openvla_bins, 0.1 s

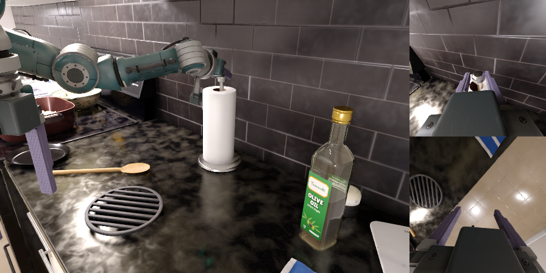R -218 82 333, 0 92 39, -16 39 -91, 80. L 47 -176 799, 34 -4 94, 93 14 -33, 35. Camera 436, 0 -92 -39

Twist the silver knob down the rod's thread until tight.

128 128 128 128 128 128 255 128 128 128 128 128 128 74
